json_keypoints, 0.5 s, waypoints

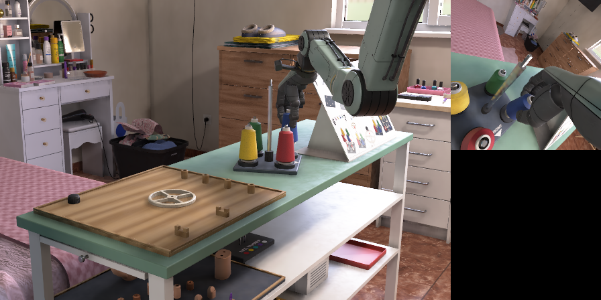R 554 -411 128, 0 0 -100, 75 -66 0, 35, tips 20 29 149, 31 82 150, 8 83 150, -13 52 68. Base. Camera -245 1083 464, 55 -80 -25, -82 -57 1
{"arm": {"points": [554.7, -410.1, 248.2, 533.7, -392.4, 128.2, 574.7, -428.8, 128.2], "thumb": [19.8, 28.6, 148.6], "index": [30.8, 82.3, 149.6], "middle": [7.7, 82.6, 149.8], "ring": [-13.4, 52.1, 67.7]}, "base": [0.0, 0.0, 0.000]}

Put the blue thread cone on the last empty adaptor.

{"arm": {"points": [554.1, -409.7, 223.7, 538.7, -396.9, 103.7, 568.4, -423.4, 103.7], "thumb": [20.6, 40.2, 146.5], "index": [30.5, 77.4, 148.6], "middle": [7.7, 77.4, 148.5], "ring": [-13.4, 52.2, 67.7]}}
